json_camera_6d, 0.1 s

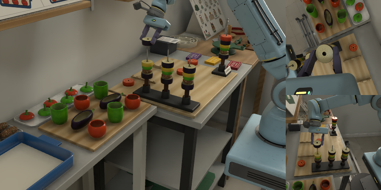R 4 -221 1311, -45 89 -5, -72 -33 61, 44. Camera 636, 2 -90 -45
{"arm": {"position": [0.004, -0.221, 1.311], "rotation": [-0.534, -0.308, -0.788, -0.719, -0.325, 0.614], "gripper": 0.044}}

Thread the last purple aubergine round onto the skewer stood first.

{"arm": {"position": [0.003, -0.203, 1.320], "rotation": [-0.534, -0.308, -0.787, -0.719, -0.325, 0.615], "gripper": 0.040}}
